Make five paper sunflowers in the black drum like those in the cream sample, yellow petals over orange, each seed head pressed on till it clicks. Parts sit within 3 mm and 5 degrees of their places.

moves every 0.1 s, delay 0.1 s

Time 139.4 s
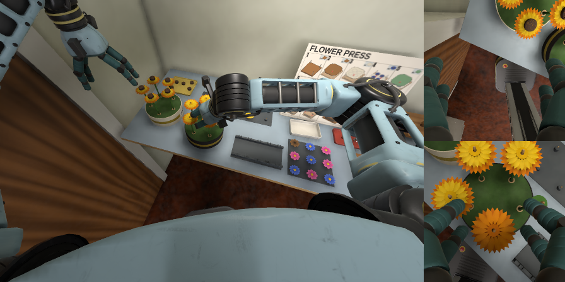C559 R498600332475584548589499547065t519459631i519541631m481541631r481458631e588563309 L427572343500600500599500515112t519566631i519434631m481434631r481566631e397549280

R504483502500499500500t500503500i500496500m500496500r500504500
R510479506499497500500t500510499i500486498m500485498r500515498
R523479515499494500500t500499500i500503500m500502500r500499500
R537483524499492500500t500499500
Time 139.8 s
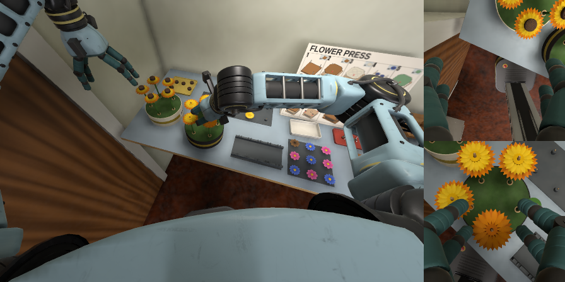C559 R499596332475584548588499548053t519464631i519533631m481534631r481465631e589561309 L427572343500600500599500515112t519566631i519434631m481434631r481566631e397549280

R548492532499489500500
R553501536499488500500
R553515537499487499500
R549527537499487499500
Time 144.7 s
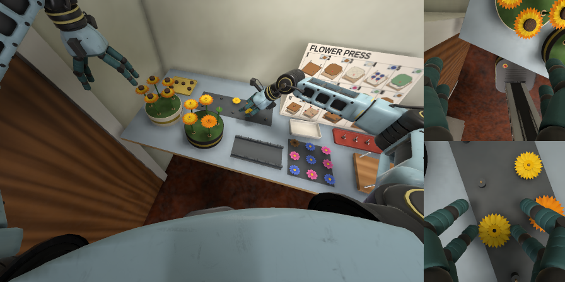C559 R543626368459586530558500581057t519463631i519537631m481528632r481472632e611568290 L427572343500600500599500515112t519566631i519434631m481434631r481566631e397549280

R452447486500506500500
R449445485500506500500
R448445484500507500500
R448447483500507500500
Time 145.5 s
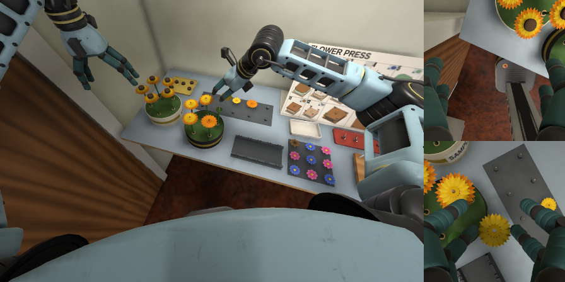C559 R511595357465587535571500571057t519463631i519537631m481528632r481472632e599560303 L427572343500600500599500515112t519566631i519434631m481434631r481566631e397549280

R449494449500511501500e463494520
R456498455500510501500
R467499465500508501500
R480500478
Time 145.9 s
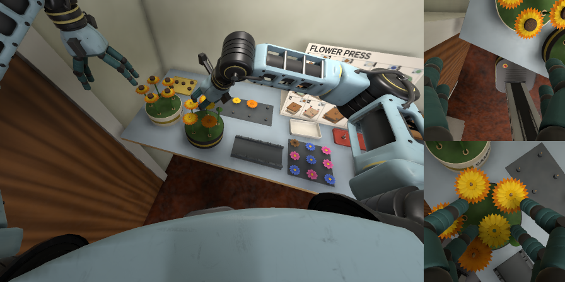C559 R496593343469586540578500562057t519463631i519537631m481528632r481472632e589558309 L427572343500600500599500515112t519566631i519434631m481434631r481566631e397549280

R491500488
hold
hold
hold
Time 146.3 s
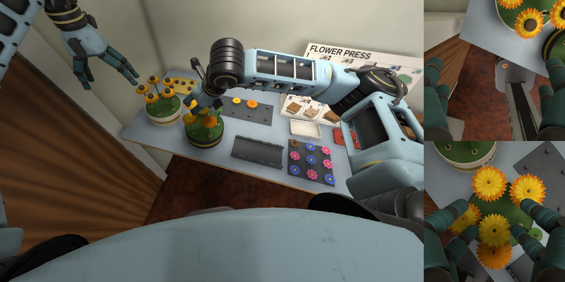C559 R492593339470586540580500560057t519463631i519537631m481528632r481472632e584558311 L427572343500600500599500515112t519566631i519434631m481434631r481566631e398549280

hold
R505499492
R510500486
R514501481
R514503480
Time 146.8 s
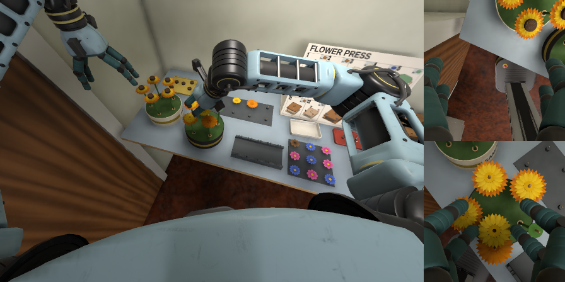C559 R496589335470586541581500559057t519463631i519537631m481528632r481472632e588554307 L430568342500600500599500514112t519566631i519434631m481434631r481566631e399544279

R512504483
R508505488
R505506493
R502507496
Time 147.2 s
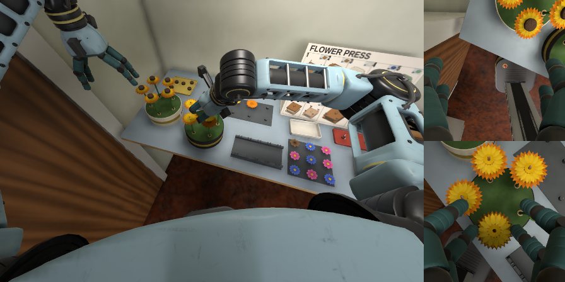C559 R497594332470586541580500560057t519463631i519537631m481528632r481472632e589559309 L427572343500600500599500515112t519566631i519434631m481434631r481566631e397549280

R501507498
R501507499
R501505499
R501504499
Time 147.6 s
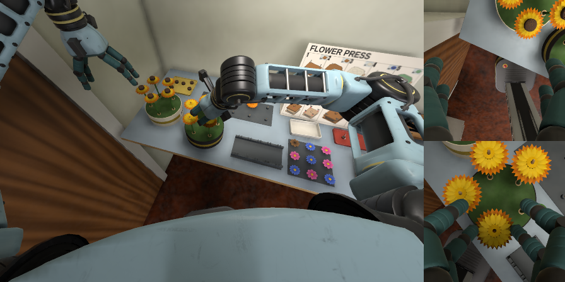C559 R498596332470586540580500560057t519463631i519537631m481528632r481472632e590560308 L427572343500600500599500515112t519566631i519434631m481434631r481566631e397549280

hold
hold
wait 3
Rm500509500r500491500
Rm500510500r500490500
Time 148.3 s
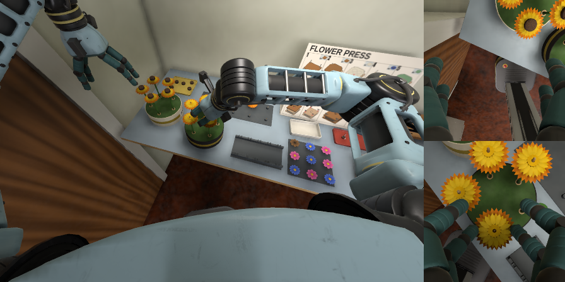C559 R498597332470586540580500560057t519463631i519537631m481528632r481472632e590560308 L427572343500600500599500515112t519566631i519434631m481434631r481566631e397549280

Rm500510501r500490501
Rm500508500r500492500
Rm500502499r500498499
hold
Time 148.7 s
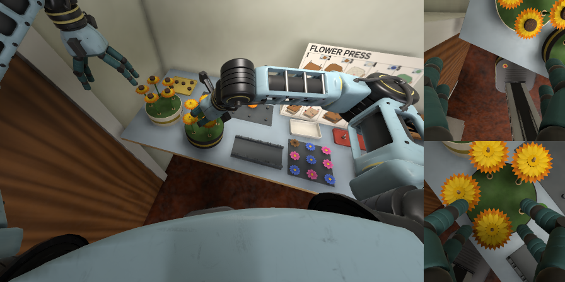C559 R498597332470586540580500560057t519463631i519537631m481538633r481462633e590560308 L427572343500600500599500515112t519566631i519434631m481434631r481566631e397549280

hold
Rm500499499r500501499
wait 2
R500495499t500496500i500504500m500504499r500496499
R501491499m500504500r500496500
R504484502t500496500i500504500
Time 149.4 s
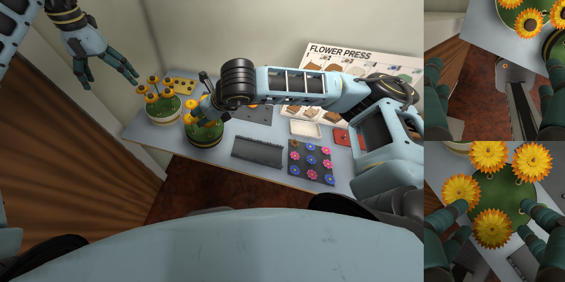C559 R498597332470586540580500560058t519463631i519537631m481538631r481462631e590560308 L427572343500600500599500515112t519566631i519434631m481434631r481566631e397549280

R510481507
R522485519500498499500
R535493530499496499500
R546502539499495499500
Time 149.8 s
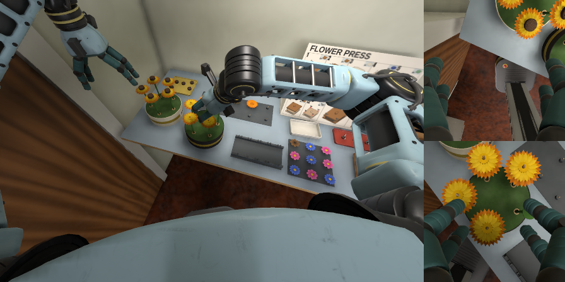C559 R500592334470586540580500560065t519459631i519541631m481541631r481459631e592558307 L427572343500600500599500515112t519566631i519434631m481434631r481566631e397549280

R553507544499494499500
R556510547499494499500
R556512548499494499500
R554518548499494499500
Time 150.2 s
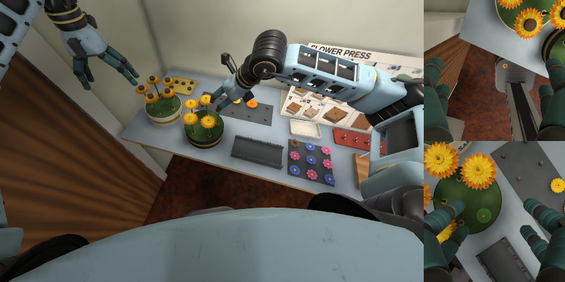C559 R515594347468588537576500565066t519459631i519541631m481541631r481459631e603559300 L427572343500600500599500515112t519566631i519434631m481434631r481566631e397549280

R551525547500494498500
R547533546500495498500
R543540545500495498500
R540544545500495499500
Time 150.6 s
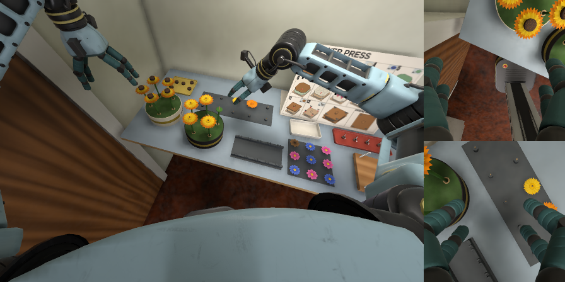C559 R531601363467588533571500570066t519459631i519541631m481541631r481459631e608561296 L427572343500600500599500515112t519566631i519434631m481434631r481566631e397549280

R539546544500495499500
R538545543500495498500
R536543540500496498500
R529536532500497498500
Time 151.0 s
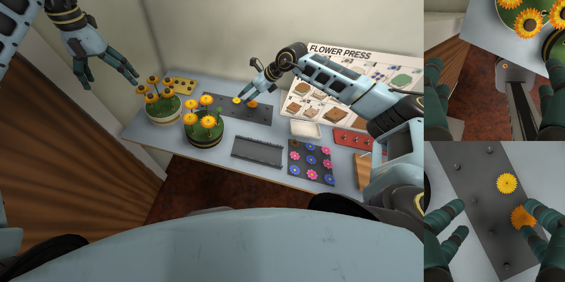C559 R544615378466589530567501574066t519459631i519541631m481541631r481459631e605565297 L427572343500600500599500515112t519566631i519434631m481434631r481566631e397549280

R520526523
R511515513501499499500
hold
hold
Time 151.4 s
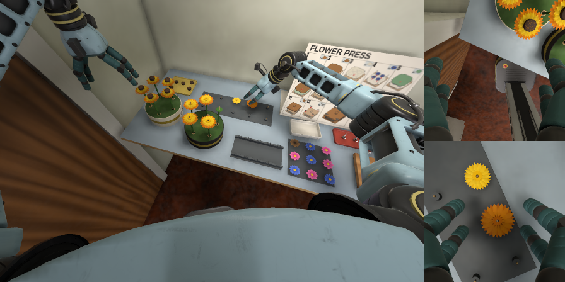C559 R552625386466590528565500576066t519459631i519541631m481541631r481459631e600569300 L427572343500600500599500515112t519566631i519434631m481434631r481566631e397549279

hold
hold
hold
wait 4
R498505500
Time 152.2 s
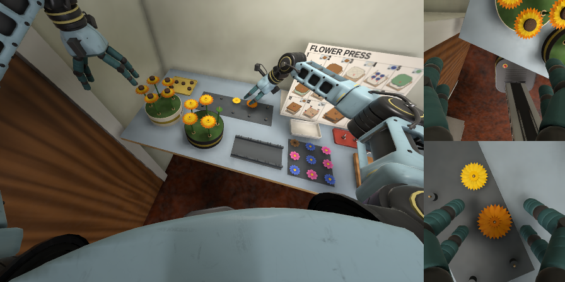C559 R552625387466590529564500576066t519459631i519541631m481541631r481459631e600569300 L427572343500600500599500515112t519566631i519434631m481434631r481566631e397549280

R497511501
R496518502
R497520502499500500500
R497519501
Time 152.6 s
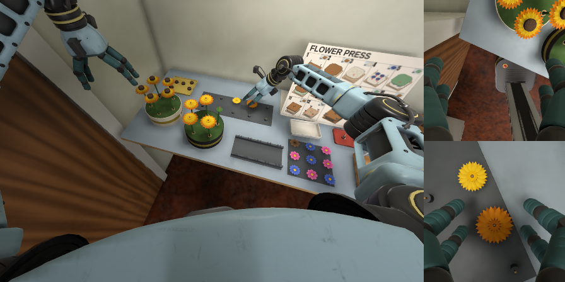C559 R551629388466590529564500577066t519459631i519541631m481541631r481459631e599570301 L427572343500600500599500515112t519566631i519434631m481434631r481566631e397549280

R499516500
R499511499
R500507498
hold
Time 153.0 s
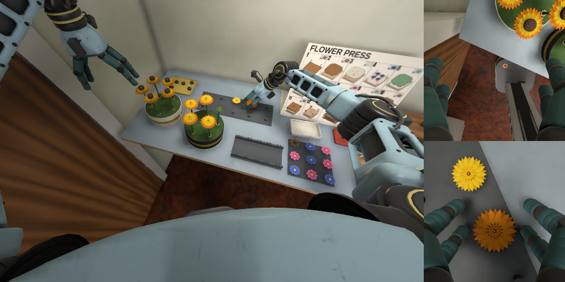C559 R551634388466590528564500577066t519459631i519541631m481541631r481459631e597572302 L427572343500600500599500515112t519566631i519434631m481434631r481566631e397549279

hold
R500500499
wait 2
Rm500492500r500508500
Rm500490500r500510500
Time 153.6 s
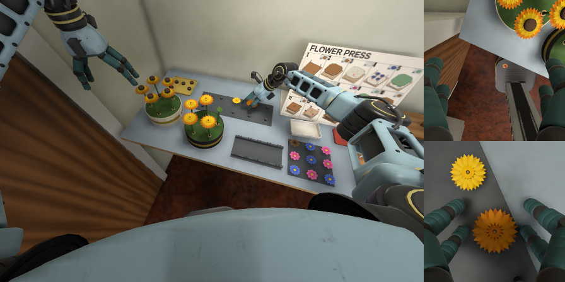C559 R551635388466590528564500577066t519459631i519541631m481541631r481459631e596572302 L427572343500600500599500515112t519566631i519434631m481434631r481566631e397549280

Rm500490500r500510500
Rm500492500r500508500
Rm500490499r500510499
hold
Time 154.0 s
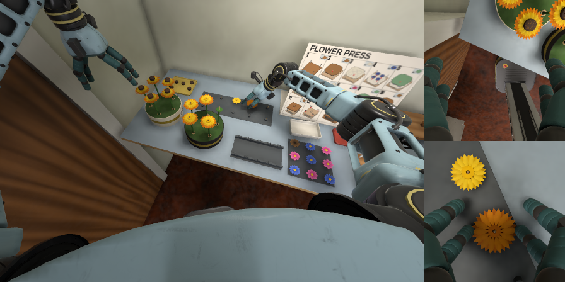C559 R551635388466590528564500577066t519459631i519541631m481534632r481466632e596573302 L427572343500600500599500515112t519566631i519434631m481434631r481566631e397549280

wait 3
R500496499
R500492499
R499485498
R496479496
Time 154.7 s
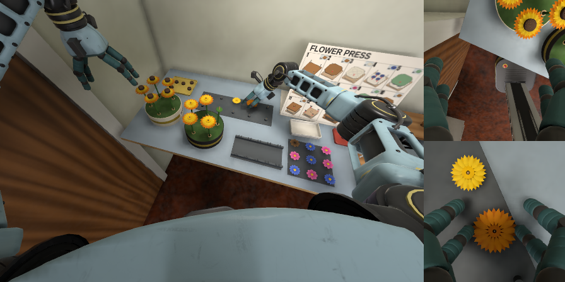C559 R551634388466590528564500577066t519459631i519541631m481534632r481466632e597572302 L427572343500600500599500515112t519566631i519434631m481434631r481566631e397549280

R489471491500503500500
R481464485500505500500e510484497
R471458477500508500500
R463454471500510500500
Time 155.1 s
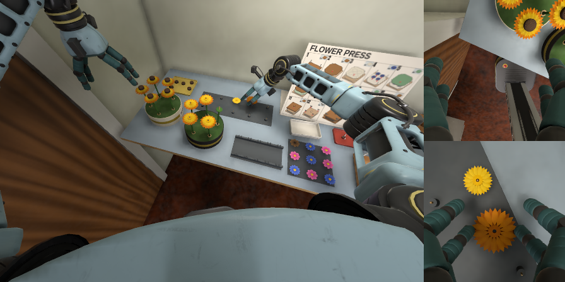C559 R548626386467590529566500575066t519459631i519541631m481533632r481467632e599569301 L427572343500600500599500515112t519566631i519434631m481434631r481566631e397549279

R458453467500511500500
R456452466500512500500
R455453466500513501500
R453455466500514501500
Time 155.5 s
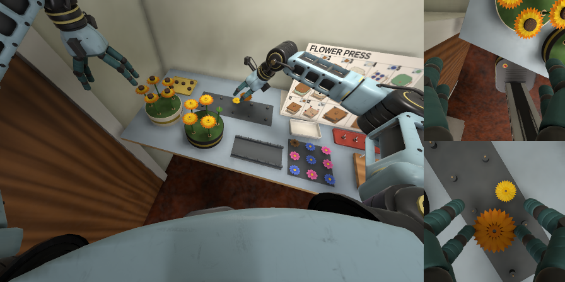C559 R537612377471590533574499567066t519459631i519541631m481533632r481467632e602563300 L427572343500600500599500515112t519566631i519434631m481434631r481566631e397549280

R448461467500515501500
R444467467499516500500
R441474468499517500500
R443479470500518500500
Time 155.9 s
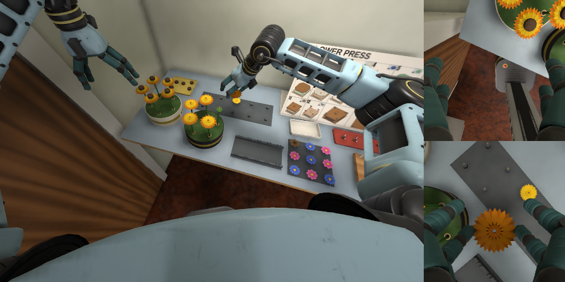C559 R521599367476590537584500554066t519459631i519541631m481533632r481467632e597559304 L427572343500600500599500515112t519566631i519434631m481434631r481566631e397549280

R453484475500515500500
R465489481500511500500
R480493488
R491497494500503500500
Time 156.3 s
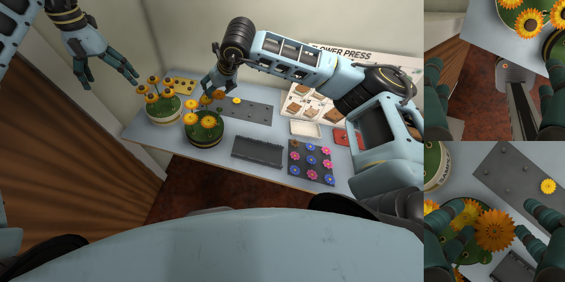C559 R508589357484590541593500537066t519459631i519541631m481533632r481467632e588553307 L430568342500600500599500514112t519566631i519434631m481434631r481566631e399544279

hold
hold
hold
hold
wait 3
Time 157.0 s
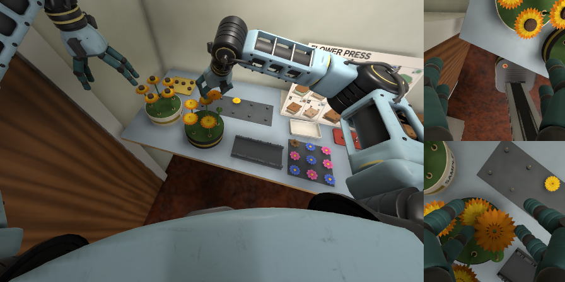C559 R503593358484590541593500536066t519459631i519541631m481533632r481467632e583557311 L427572343500600500599500515112t519566631i519434631m481434631r481566631e397549280

R502500499
hold
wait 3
R504499490
R509499480
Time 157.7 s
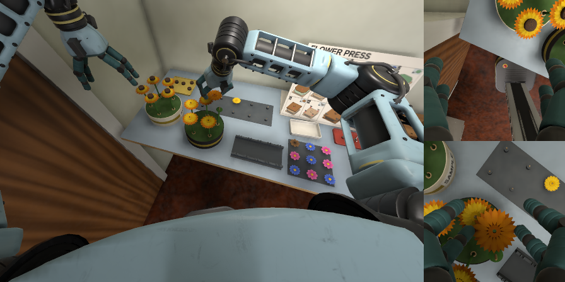C559 R503593358484590541593500536066t519459631i519541631m481533632r481467632e583557311 L427572343500600500599500515112t519566631i519434631m481434631r481566631e397549280

R512501473500501500500
R513502472
R510504477
R507505483
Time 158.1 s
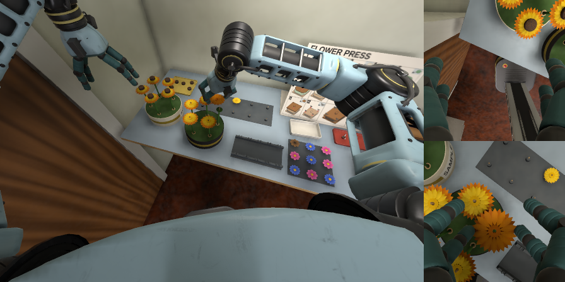C559 R506593351484590542594500535066t519459631i519541631m481533632r481467632e588557310 L427572343500600500599500515112t519566631i519434631m481434631r481566631e397549280

R504507490
R502507494
R501508497
R501508498
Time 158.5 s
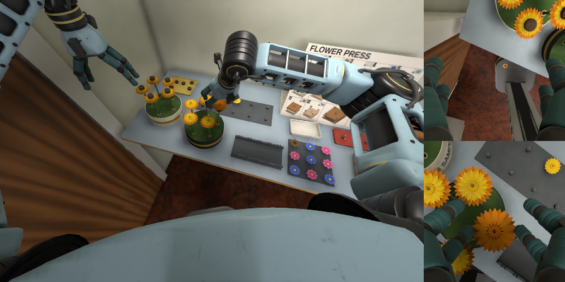C559 R508595347485590541594500535066t519459631i519541631m481533632r481467632e590558309 L427572343500600500599500515112t519566631i519434631m481434631r481566631e397549280

R500509499
R499508500
R498508500
R498507500
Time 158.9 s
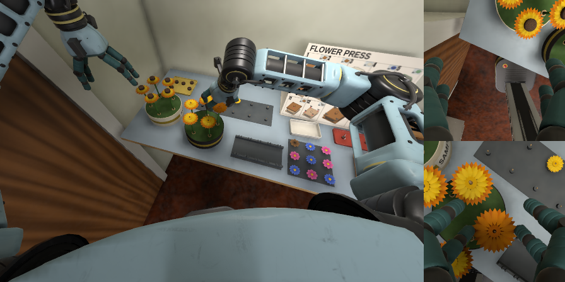C559 R508598347485590541594500535066t519459631i519541631m481533632r481467632e590559308 L427572343500600500599500515112t519566631i519434631m481434631r481566631e397549280

R498504499
hold
hold
hold
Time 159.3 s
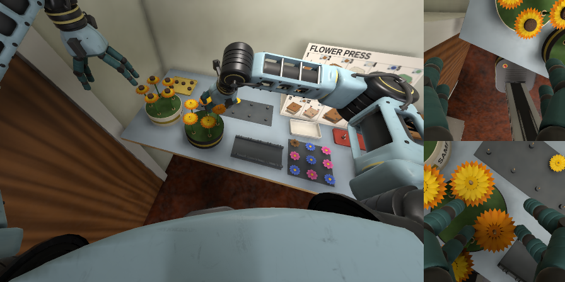C559 R507600347485590541594500535066t519459631i519541631m481533632r481467632e590560309 L427572343500600500599500515112t519566631i519434631m481434631r481566631e397549280

Rm500508500r500492500
Rm500510500r500490500
Rm500510500r500490500
Rm500508500r500492500
Rm500502500r500498500
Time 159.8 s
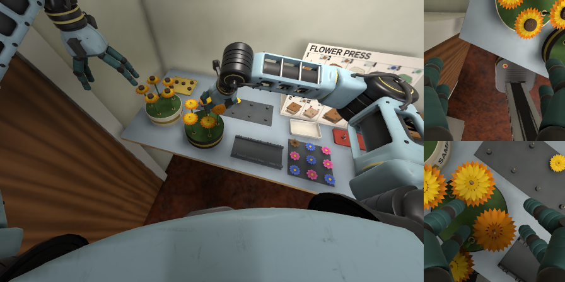C559 R507600347485590541594500535066t519459631i519541631m481541632r481459632e590560309 L427572343500600500599500515112t519566631i519434631m481434631r481566631e397549280

Rm500499499r500501499
hold
hold
Rr500501500
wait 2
R501495499t500502500i500496500m500496500r500503500
R501490500t500508499i500487499m500487499r500512499
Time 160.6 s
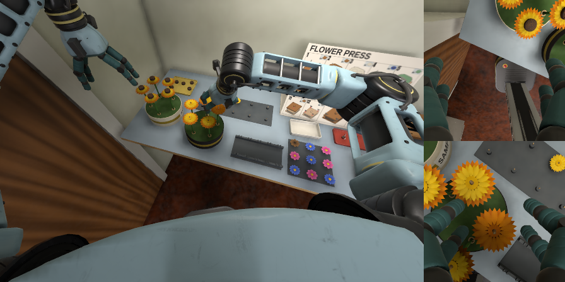C559 R507600347485590541594500535066t519459631i519541631m481542631r481459631e590560309 L427572343500600500599500515112t519566631i519434631m481434631r481566631e397549280

R503484505500499501500t500503500i500495500m500495500r500504500
R507481512t500511499i500485498m500485498r500515498
R515486527501497501500t500499501i500504501m500503501r500498501
R523495543502496501500r500497500
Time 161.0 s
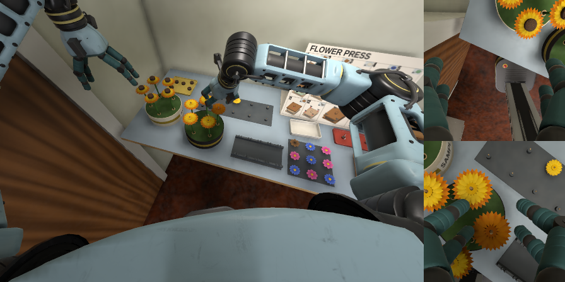C559 R508595350484590541593501536047t519467631i519530630m481531630r481468630e590558309 L427572343500600500599500515112t519566631i519434631m481434631r481566631e397549280

R529505555503495501500i500508501m500507501e511501494
R532512560503495501500t500498500r500496500e509502495
R533523559504495501500
R532533555504495501500
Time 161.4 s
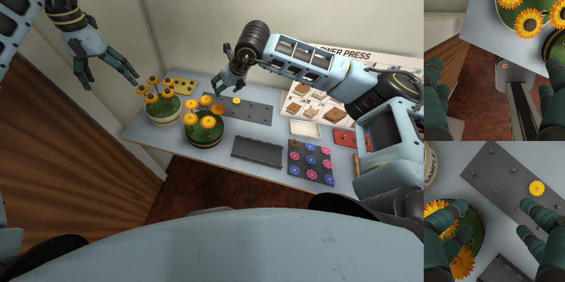C559 R516597367481589541591501541057t519463631i519537631m481536631r481464631e593558307 L427572343500600500599500515112t519566631i519434631m481434631r481566631e397549280

R531544550504495501500
R530551546504496502500
R528554543504496502500
R527554540503496501500
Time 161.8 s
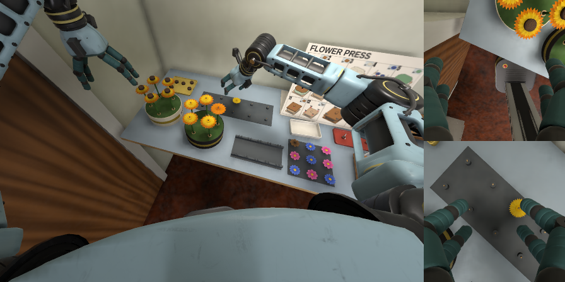C559 R525610383477587543589501546058t519463631i519537631m481537631r481463631e593562306 L427572343500600500599500515112t519566631i519434631m481434631r481566631e397549280

R522545533503496501500
R517534524
R510520514
hold
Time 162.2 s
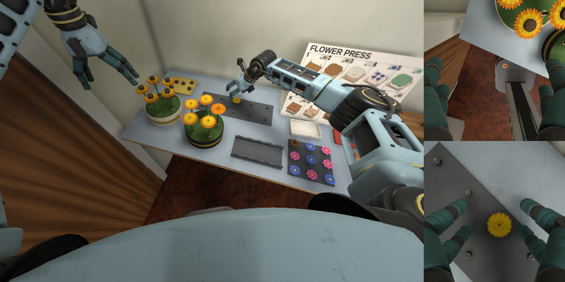C559 R532624394474586543587501549058t519463631i519537631m481537631r481463631e590568307 L427572343500600500599500515112t519566631i519434631m481434631r481566631e397549279

hold
hold
hold
hold
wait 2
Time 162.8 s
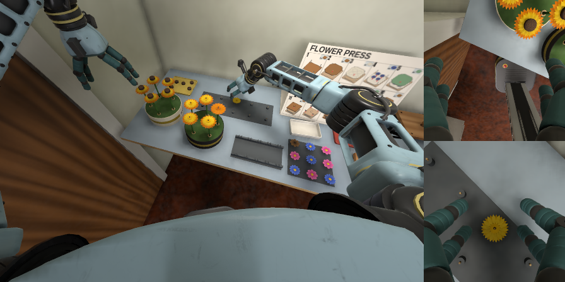C559 R532626395474586544587501549058t519463631i519537631m481537631r481463631e589569307 L427572343500600500599500515112t519566631i519434631m481434631r481566631e397549280

R499499498
hold
hold
R500499499
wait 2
R501504499
R501510498501500499500
R501516498
R501519498
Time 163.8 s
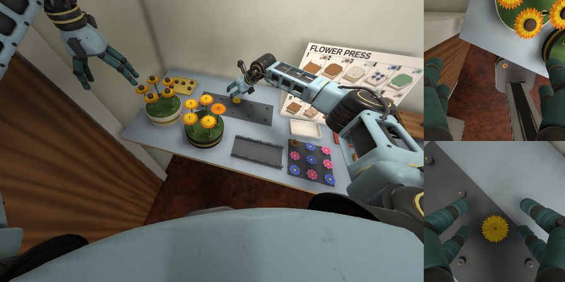C559 R532627395474586544587501549058t519463631i519537631m481537631r481463631e589570307 L427572343500600500599500515112t519566631i519434631m481434631r481566631e397549280

R501518499
R501515499
R501511499
R500507498
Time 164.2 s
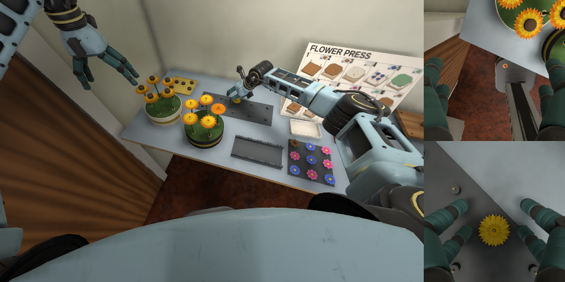C559 R533633395475586545587500549058t519463631i519537631m481537631r481463631e588572307 L427572343500600500599500515112t519566631i519434631m481434631r481566631e397549280

hold
hold
R500500499
hold
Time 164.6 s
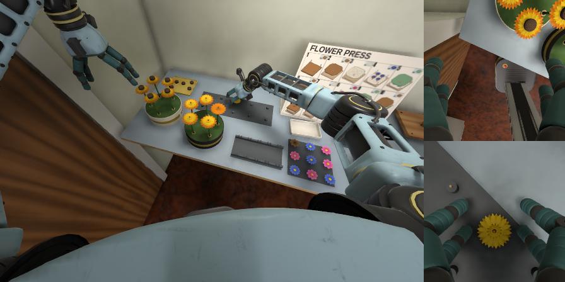C559 R533635395475586545587500549058t519463631i519537631m481537631r481463631e588573306 L427572343500600500599500515112t519566631i519434631m481434631r481566631e397549280

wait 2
Rm500492500r500508500
hold
Rm500492500
Rm500493500r500507500
Rm500493500r500507500
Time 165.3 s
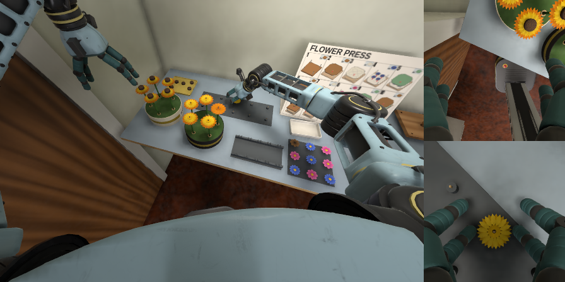C559 R533635395475586545587500549058t519463631i519537631m481530631r481470631e588573306 L427572343500600500599500515112t519566631i519434631m481434631r481566631e397549280

Rm500493500r500507500
Rm500493500r500507500
Rr500507500
Rm500493499r500507499
hold
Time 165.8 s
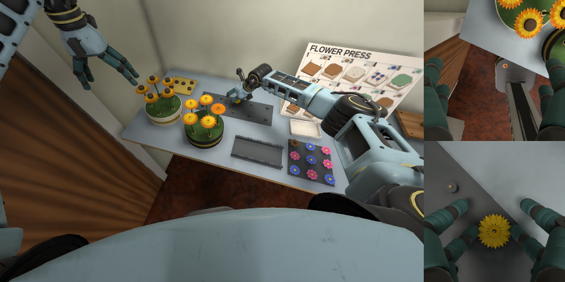C559 R533635395475586545587500549058t519463631i519537631m481527632r481473632e588573307 L427572343500600500599500515112t519566631i519434631m481434631r481566631e397549280

hold
R500497499
R500493499
R500485498
R498477495
R494468487500502500500
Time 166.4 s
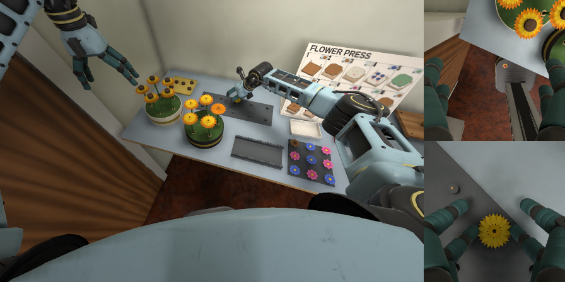C559 R533632395475586545587500549058t519463631i519537631m481527632r481473632e588572306 L427572343500600500599500515112t519566631i519434631m481434631r481566631e397549279

R490460478500504500500
R484453467500506500500
R480449460500507500500
R477447455500508500500
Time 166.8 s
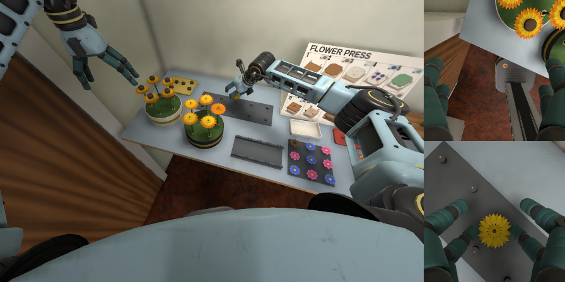C559 R529620388477586546589500546058t519463631i519537631m481527632r481473632e593568305 L427572343500600500599500515112t519566631i519434631m481434631r481566631e397549279

R474447453499509500500
R470452451499512500500
R466457450499515500500
R461463450499518500500
